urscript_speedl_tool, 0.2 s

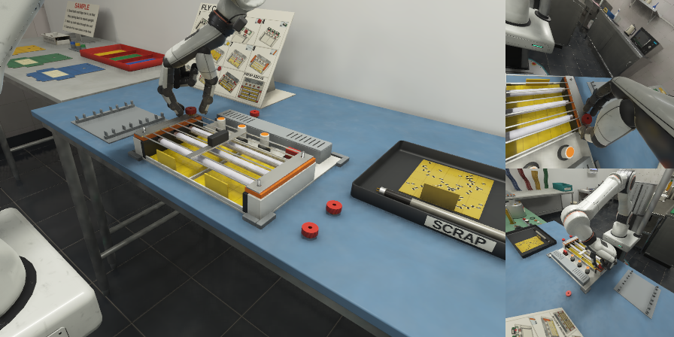R -147 298 807, 0 100 1, -100 0 -7, 35, tips 21 38 176, 34 94 178, 9 95 178, -14 58 94, -31 56 84. Base. Camera 380, 1 50 86, 100 -1 0

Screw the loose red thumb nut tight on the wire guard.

speedl(in_tool([0.000, 0.000, 0.000, 0.00, 0.00, 0.00]), a=5)
rq_move(189)
set_thumb([0.000, 0.000, 0.000])
set_index([0.000, 0.000, 0.000])
set_middle([0.000, 0.000, 0.000])
set_ring([0.000, 0.000, 0.000])
set_little([0.000, 0.000, 0.000])
set_base([0.000, 0.000, 0.00])
